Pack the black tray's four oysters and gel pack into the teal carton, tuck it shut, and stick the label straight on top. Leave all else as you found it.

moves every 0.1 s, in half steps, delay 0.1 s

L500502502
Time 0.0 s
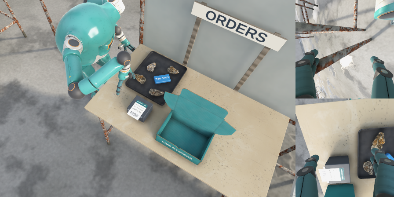C560 R481768430500600500555500583126t500425646i512574647m488574647e421743401 L485861572553578467438562548126t500575646i512426647m488427647e399783631

R500500500 L500502502 B500499500
B499497501
B498494501
Lm500501500 B497490502
Lm500497499 B496486503
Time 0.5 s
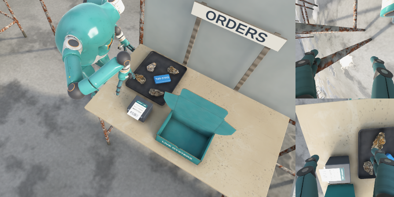C560 R480768430500600499555501584126t500425646i512574647m488574647e419743400 L483862572553578467438562548126t500575646i512426647m488430648e397783629

B495484503
B494481504
Lm500498499 B494478504
B493475505
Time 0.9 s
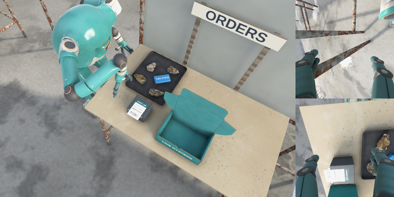C560 R476768426500600499554501584126t500425646i512574647m488574647e416743396 L478862568553578468437562547126t500575646i512426647m488427647e391783625

B492473505
B492471506
B491469506
B490466507
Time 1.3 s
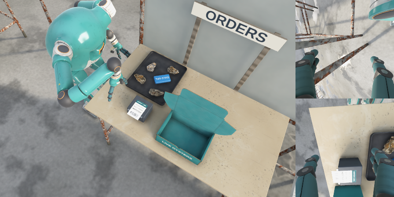C560 R468768419500600499553500585126t500425646i512574647m488574647e409743388 L468862561554578468437562546126t500575646i512426647m488426646e381784617

B490464507
B490464507
B489463507
B489462508
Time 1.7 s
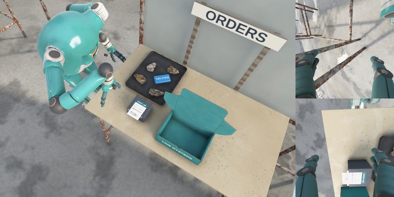C560 R459768410500600500551500586126t500425646i512574647m488574647e401743378 L456862552554578470436562545126t500575646i512426647m488426646e368783606

B489461508
B489460508
B489460508
B489461508
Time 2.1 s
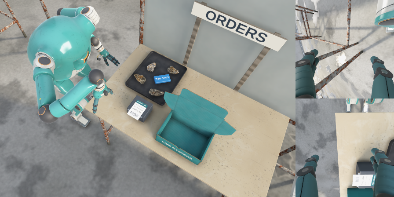C560 R448768398500600500549500587126t500425646i512574647m488574647e389743363 L441862540555578471435562543126t500575646i512426647m488426646e349783590

B489461507
B489462507
B489463507
B489464508
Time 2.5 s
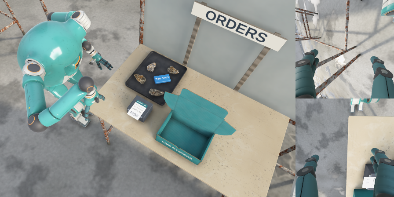C560 R438768387500600500547500588126t500425646i512574647m488574647e380743351 L428862529556578472434562542126t500575646i512426647m488426646e335783577

B490466507
B491468506
B491469506
B492472506
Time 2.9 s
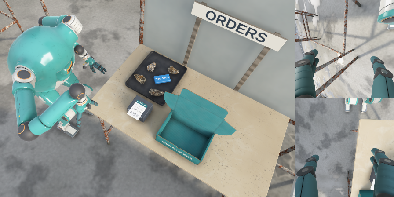C560 R430768379500600500545500589126t500425646i512574647m488574647e374743343 L418862521556578473433562540126t500575646i512426647m488426646e326783568

B493474505
B494477504
B494480504
B495483504
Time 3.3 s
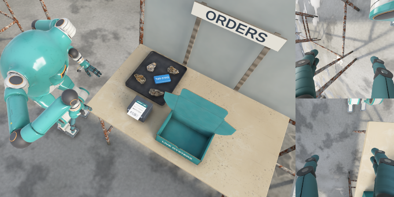C560 R424768371500600500544500590126t500425646i512574647m488574647e368743333 L409862512557578474432562539126t500575646i512426647m488426646e315783557

B495485503
B496488502
B498492502
B499495501
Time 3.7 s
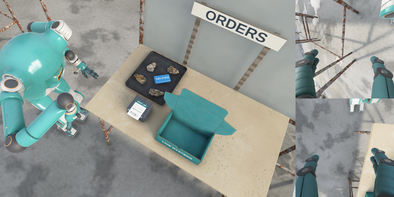C560 R420768367500600500543500590126t500425646i512574647m488574647e365743330 L404862508557578475432562539126t500575646i512426647m488426646e311783554

hold
hold
hold
hold
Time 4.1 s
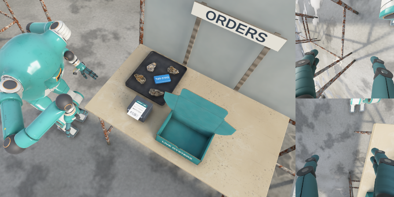C560 R420768366500600500543500590126t500425646i512574647m488574647e365743329 L403862507557578475432562539126t500575646i512426647m488426646e310783553

hold
hold
R500496500 L500496500
R500484500e496482502 L502486500e500490502
R500470500e494466502 L502472498e500480502
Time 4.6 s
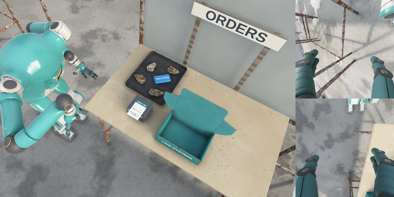C560 R420768366500600500543500590126t500425646i512574647m488574647e365743329 L403861507557578475432562539126t500575646i512426647m488426646e310783553

R500458500500500498500e494454504 L502462498500500498500e498470504
R498450500e496452506 L502452500e496464506
R498442500e498448508 L502444500e496462506
R500448502498500498500e496448508 L502450498498500500500e496466504
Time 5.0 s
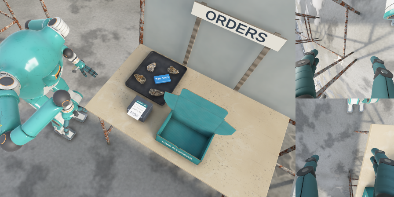C560 R420759366501600499543500590126t500425646i512574647m488574647e364734330 L404853507558578475432563539126t500575646i512426647m488426646e310777554

R500456502e494452506 L502458498e498470504
R500452500e492448508 L502456500e498468506
R500452500e490446508 L502454500500500498500e496468506
R500456500e490448508 L502456500e496472504
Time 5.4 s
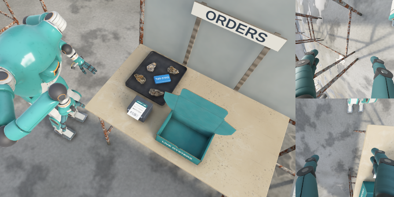C560 R419747366502600499543500590126t500425646i512574647m488574647e362723331 L405842507558577474433563538126t500575646i512426647m488426646e309770555

R498462500e488454508 L500462500e496476504
R500462500e488454510 L500464498e498480504
R500458502e488450512 L500460500e496480506
R500462502e485452513 L500462500e496482506
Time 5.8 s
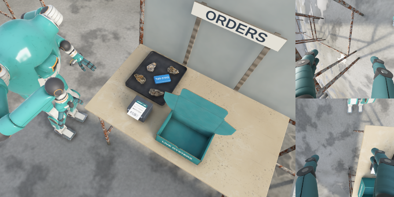C560 R419737366502600499543500590126t500425646i512574647m488574647e359709334 L405832507559577474433564538126t500575646i512426647m488426646e308764556

R500466500e483454515 L498464502e496484506
R502470498e481452519 L496466502e496488508
R502488498500500502500e481460521 L492478504502500504500e496494508
R502502498502500504500e491480514 L492492504
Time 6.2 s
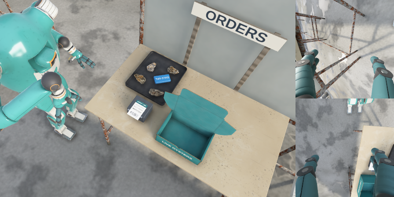C560 R419730366502600499543500590126t500425646i512574647m488574647e357701337 L405825507559577474433564538126t500575646i512426647m488426646e307761557

R504510498 L494502504502500504500
hold
hold
hold
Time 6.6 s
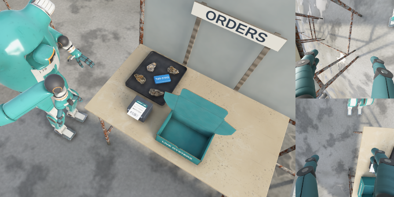C560 R420732366499600500543500590126t500425646i512574647m488574647e356699339 L403825508557579475431562539126t500575646i512426647m488426646e307761558

R498496502500500498500t500501500i500499500m500499500 L502498498498502500500t500499500i500501500m500501500
R500496502504496492500t500509500i500491500m500491500e482492493 L510494490492504502500t500491500i500509500m500510500
R500496502513492484500t500512500i500488500m500488500e463490485 L521492481484506505500t500488500i500512500m500512500
R502496502523488473500t500511500i500489500m500489500 L537486465472512511500t500489500i500511500m500512500
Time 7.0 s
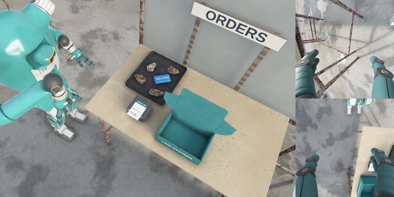C560 R420731367502600501542498591126t500427646i512571647m488571647e355699338 L404824507556578472432562538126t500573646i512429647m488429647e309761559

R502500504531482463500t500508499i500490499m500490499 L548478456461516519500t500492500i500510500m500511500
R504500506538478455500t500507500i500489500m500489500 L554460460459514526500t500493500i500509500m500504500
R504500506540478451500t500506500i500489500m500489500 L551444472463508535500t500494500i500504500m500504500
R504500506540478451500t500506500i500488500m500488500 L542422490470500543500t500494500i500503500m500504500
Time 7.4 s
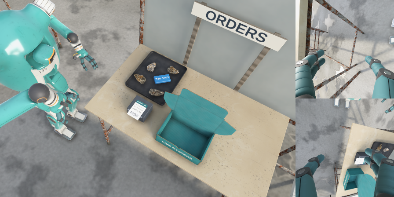C560 R421731368528592528522465591096t500441646i512555647m488555647e335705331 L415817498540574446425560527098t500559646i512444647m488443647e338765578

R504500504540476451500t500507500i500489500m500489500 L536404503478494551500t500502500i500502500
R504500504540478453500t500508500i500489500m500489500 L530398513484490557500t500493501i500511500m500511500
R506498500540482453500t500508500i500488500m500488500 L529394517488488560500t500498500i500502500m500501500
R508486490540490453500t500508500i500490500m500490500 L533394515488486556500t500489500i500507500m500508500
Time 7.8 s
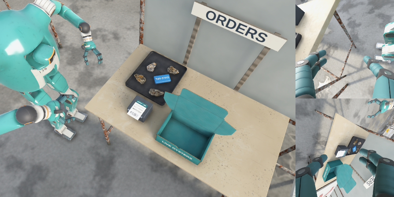C560 R423731370547569555494440580078t500448646i512543647m488543647e324714329 L421800498518575436408535515092t500556646i512448647m488448647e356761586

R509472474542502458500t500509500i500495500m500495500 L538400509486482548500t500501499i500496500m500496500
R510454454543516462500t500509500i500497500m500497500 L552410502487472536500
R510438442545526466500t500510500i500498500m500498500 L566418494489462522500
R508430436547532468500t500502499i500495499m500495499 L579428483492452508500
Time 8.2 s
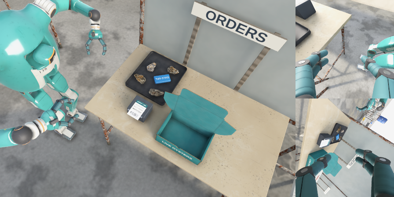C560 R425724365564530570473423558059t500458646i512535647m488535647e316727330 L430778501502572430400502499086t500552646i512449647m488449647e375754590

R510428434547534470500t500511498i500489498m500489498 L589436477494444498500
R512430434547532470500t500503500i500498500m500498500 L587442477494444496500e555496484
R512428434549532468500t500512498i500495499m500495499 L579448479496448496500
R512428436549534468500t500498501i500506501m500506501 L561460482496462496500
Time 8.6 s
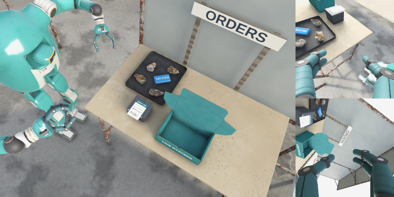C560 R428708351582491556465414536043t500467645i512527646m488527646e311739333 L449764497528569433408499461090t500554646i512447647m488447647e387751588

R512424436549534470500 L540472488496474496500
R512428438547534470500t500495501i500505501m500505501 L518488497498486498500
R512426438547534468500 L506496500
R514424438549534468500
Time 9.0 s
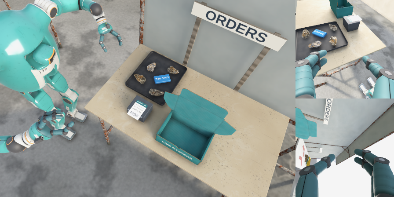C560 R431691336586456525452414515048t500467646i512532647m488532647e315750338 L459757494543567439418500443090t500554646i512447647m488447647e395750586

R514426438549534470500 L500500500
R516424437547534470500
R516422437547534468500
R516422437549536468500e634500551
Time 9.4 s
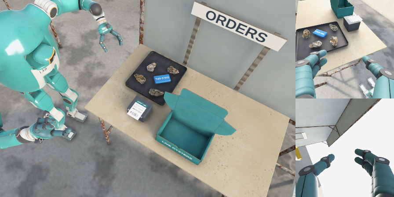C560 R434674321575436485435424499049t500466645i512533647m488533647e332757344 L459757494543567439418501443090t500554646i512447647m488447647e395750586

R516426441549534472500e638480555
R512444456547526480500e614470548
R507476474544514490500e573472533
R494518502542498504500e508492500
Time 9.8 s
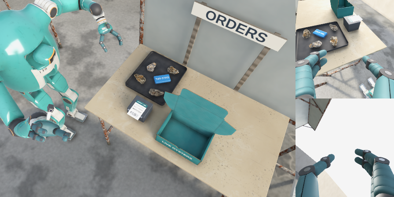C560 R437659307553437443420441490049t500466645i512533647m488533647e361753356 L459758495543567439418501443090t500554646i512447647m488447647e395750586

R485560527539480517500
R480594545537466527500
R480604555535460531500
R482608557535458533500e409516467
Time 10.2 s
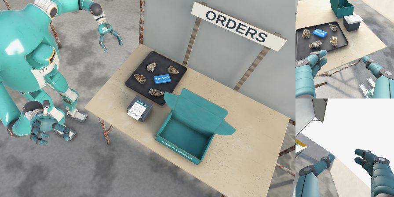C560 R434671312566459437429439465049t500466645i512533647m488533647e353756352 L459757495543566439418500443090t500554646i512447647m488447647e395750586

R480606557535458533500
R480606557535458533500
R480608555537458533500
R482608553537458533500
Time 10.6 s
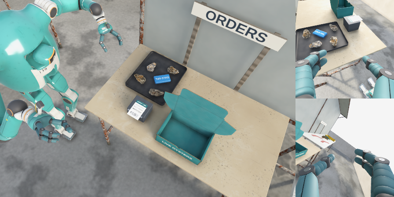C560 R431695325589493456461438431049t500466645i512533647m488533647e334760347 L459757495543566439418501443090t500554646i512447647m488447647e395750586

R482608555535456533500
R482606555535458531500
R482608555537458531500
R484608555537456533500
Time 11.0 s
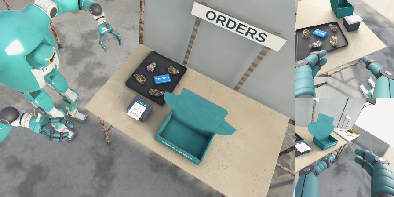C560 R426720337596524487499454411049t500466645i512533647m488533647e321762345 L459757495543566439418500443090t500554646i512447647m488447647e395750586

R484606553535458533500
R486602552535460531500
R486596548533462527500
R491572538523470521500
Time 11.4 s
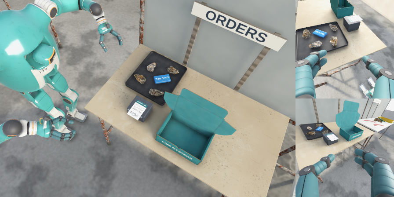C560 R423743350586544524535483408049t500466645i512533647m488533647e315764347 L459757495543566439418501443090t500554646i512447647m488447647e395750586

R493548526515480515500
R498522512508490508500
R500508504
hold
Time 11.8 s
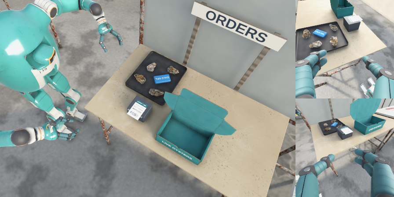C560 R421755356575549544551500414049t500466645i512533647m488533647e316766348 L459757495543566439418501443090t500554646i512447647m488447647e395750586

hold
hold
B501497501
B503493503
B504490505
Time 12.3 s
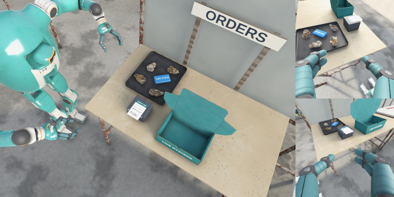C560 R421755356575550544551499414049t500466645i512533647m488533647e316765347 L459757494543566439418500443090t500554646i512447647m488447647e395750585

B505487507
B506483508
B508480509
B509477511
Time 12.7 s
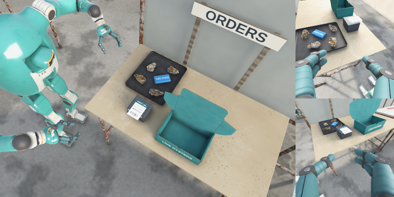C560 R423755350574550546553499415049t500466645i512533647m488533647e319765338 L457757489545566440420500441090t500554646i512447647m488447647e391750578

B510475513
B511472514
B512470514
B512468515
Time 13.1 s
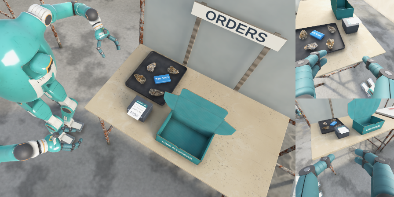C560 R428755341572550549556499417049t500466645i512533647m488533647e323765325 L456757481547566442422500437090t500554646i512447647m488447647e386750568

B513466516
B514464517
B515463518
B515462519
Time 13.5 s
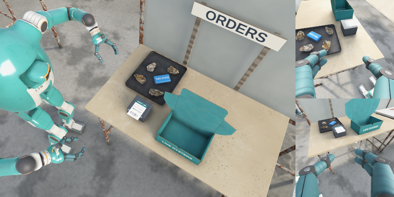C560 R433755329569550552560499420049t500466645i512533647m488533647e330765308 L454757471550566444425501434090t500554646i512447647m488447647e380750554

B515461519
B515461519
B515461518
B516462519
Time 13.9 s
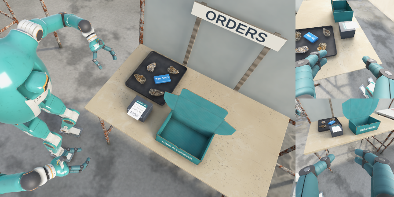C560 R439755318567550556564499424049t500466645i512533647m488533647e336765295 L453757461553566447429501430090t500554646i512447647m488447647e375750542

R500500500 B516462519
B515463518
B514464517
B513465516
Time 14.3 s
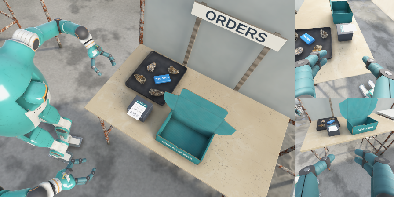C560 R446755306563550559569500427049t500466645i512533647m488533647e345765277 L452757450556566450433501426090t500554646i512447647m488447647e370750526

B512467516
B512469515
B512471514
B511473513
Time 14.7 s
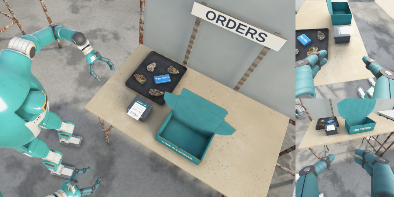C560 R453755296560550562572499431049t500466645i512533647m488533647e353765262 L452757440558566453436501423090t500554646i512447647m488447647e366750512

B509476512
B508479510
B507483508
B505486507
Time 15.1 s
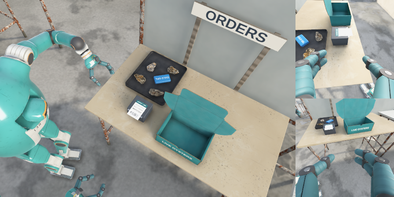C560 R458755290558550564574499433049t500466645i512533647m488533647e359765251 L452757433559566455439501421090t500554646i512447647m488447647e364750502

B504489506
B503492504
B502495502
B501498501
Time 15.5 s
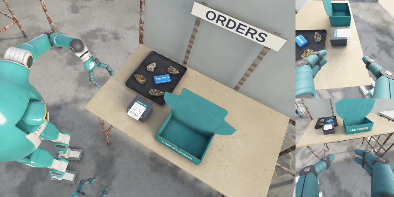C560 R460755287557550565575500434049t500466645i512533647m488533647e363765247 L452757430560566456440501420090t500554646i512447647m488447647e363750497

B504497503
B510493507
B516488512
B521484516
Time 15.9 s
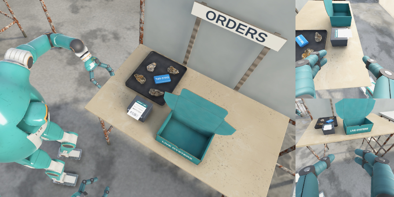C560 R463754287557550566576499435049t500466645i512533647m488533647e366765245 L453757430561566456441501419090t500554646i512447647m488447647e363750495

B527481520
B532478524
B536475527
B540472530
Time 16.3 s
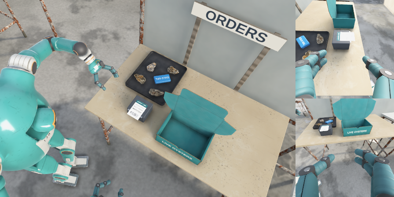C560 R480755285552550569580499440049t500466645i512533647m488533647e383765237 L460757427564566460447501415090t500554646i512447647m488447647e366750487

B544469533
B547467536
B550466537
B552465538
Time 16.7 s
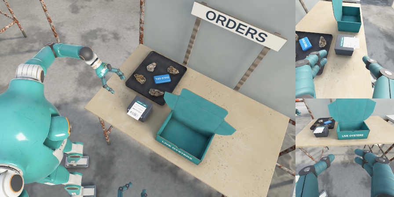C560 R505755283545550574586499449049t500466645i512533647m488533647e413765227 L472757423567566467456501410090t500554646i512447647m488447647e371750474

B552464539
B553463540
B553464539
B552465538
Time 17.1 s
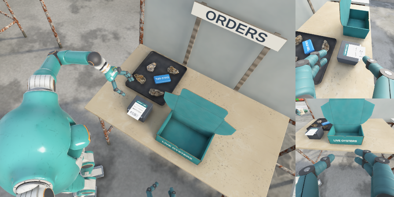C560 R535755285536550579591499459049t500466645i512533647m488533647e450765218 L485757420571566475467501406090t500554646i512447647m488447647e379750459

B550466537
B548467536
B545468534
B542471532
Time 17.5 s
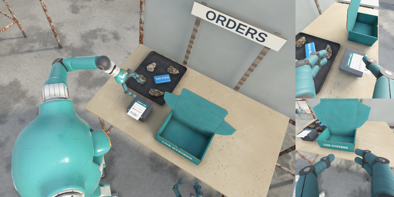C560 R566755291525550583596499471049t500466645i512533647m488533647e495765214 L500757419573566484478501402090t500554646i512447647m488447647e391750442

B537474528
B533477525
B528480522
B523483518
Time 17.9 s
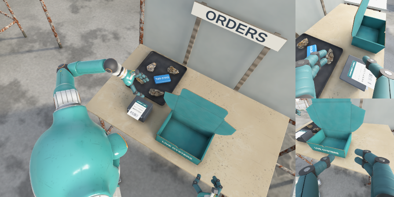C560 R584755296519550585598500478049t500466645i512533647m488533647e515765214 L508757419574566489485501401090t500554646i512447647m488447647e397750436

B518487513
B512491509
B506495505
hold
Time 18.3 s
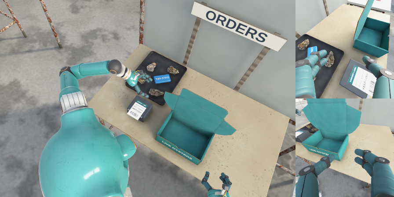C560 R593755299516550585598500481049t500466645i512533647m488533647e529765215 L513757419574567492489501401090t500554646i512447647m488447647e402750431

hold
hold
hold
hold
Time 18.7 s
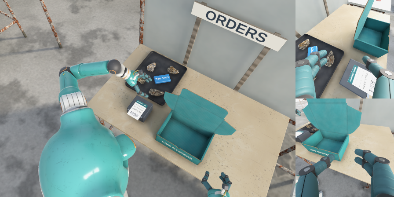C560 R592755300516550585598499481049t500466645i512533647m488533647e529765215 L512757419574566492489501401090t500554646i512447647m488447647e402750431

hold
hold
L509506514t500497500i500503500m500504500
L525514533502498502500t500494500i500501500m500502500
L544526560502496504500t500486500i500508500m500508500
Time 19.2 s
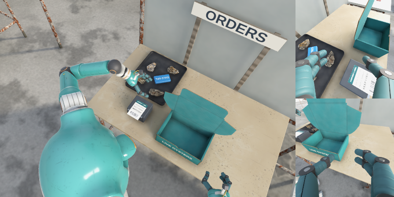C560 R592755299516550585598499481049t500466645i512533647m488533647e529765215 L514758421574567493489501401087t500553646i512448647m488448647e404750432

L557534580504494504500t500499500i500501500m500501500
L567540593504494504500t500492500i500508500m500508500
L570542597504494504500t500506500i500499500m500498500
L572544599504494504500m500498500
